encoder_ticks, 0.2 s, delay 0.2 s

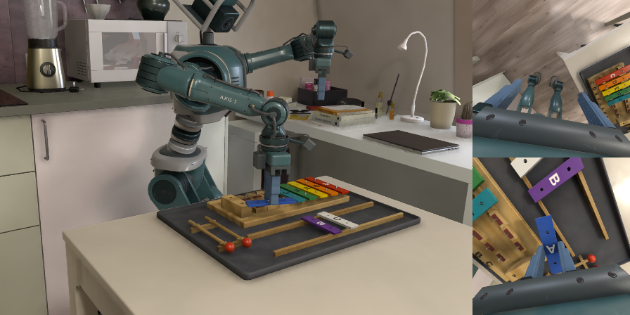R joints 47 105 -62 101 97 -75 -25, 300 -563 933, 0 0 -100, 40 -92 0, 26. L joints 105 14 -80 90 -75 103 -101, 417 2 1113, 0 0 -100, 0 -100 0, 110. Torso joints 391. Base. Camera 369 -1697 1334, -13 96 -26, 99 14 2
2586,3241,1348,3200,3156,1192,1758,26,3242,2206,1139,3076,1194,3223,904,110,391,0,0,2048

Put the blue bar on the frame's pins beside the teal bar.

2585,3241,1360,3290,3136,1188,1469,18,3242,2206,1139,3076,1194,3223,904,110,391,0,0,2048
